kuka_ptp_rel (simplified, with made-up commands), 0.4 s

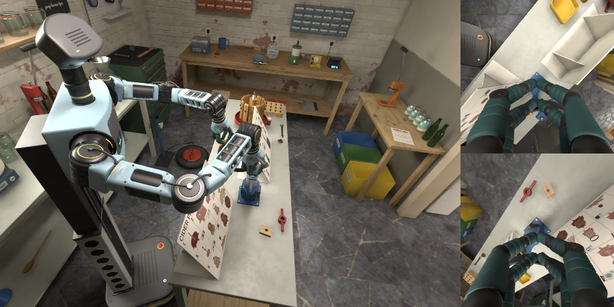R joints 75 33 -68 77 -112 86 25, 616 -181 335, 25 6 -97, -93 -25 -25, 0, tips 19 -6 130, 19 7 131, -19 7 130, -19 -6 131. L joints 72 15 -68 82 -125 100 74, 555 46 335, 24 8 -97, 93 26 25, 0, tips 19 5 130, 19 -8 131, -19 -7 130, -19 6 131. Torso joints 923. Base. Camera 262 -783 1022, 28 70 -66, 94 -32 6

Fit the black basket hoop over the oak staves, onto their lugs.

R: PTP_REL {A1 -0.02, A2 0.07, A3 0.02, A4 0.04, A5 0.02, A6 -0.02, A7 -0.03}
R: GRIP(0.2)
L: PTP_REL {A1 0.02, A2 -0.07, A3 -0.02, A4 -0.04, A5 -0.01, A6 0.02, A7 0.03}
SET_base({forward 73.1, left 106.5, turn_left -0.01})
